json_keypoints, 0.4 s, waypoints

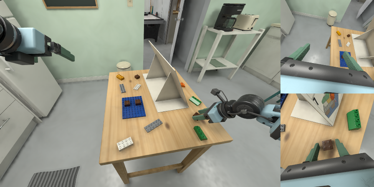R 589 -266 25, 40 40 -83, 71 -71 0, 52. L 531 325 335, 73 11 -67, 15 -99 1, 110. Base. Camera 227 8 478, 74 7 -67, 9 -100 0
{"right": {"points": [541.2, -314.3, 124.3, 563.1, -240.6, 25.3, 614.4, -291.8, 25.1]}, "left": {"points": [443.4, 311.9, 416.0, 541.1, 260.8, 335.6, 521.1, 389.2, 334.8]}, "base": [0.0, 0.0, 0.000]}

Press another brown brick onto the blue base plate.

{"right": {"points": [540.9, -314.0, 124.3, 574.0, -251.4, 25.2, 603.2, -280.8, 25.1]}, "left": {"points": [443.8, 311.5, 415.8, 541.5, 260.4, 335.3, 521.5, 388.9, 334.6]}, "base": [0.0, 0.1, 0.000]}
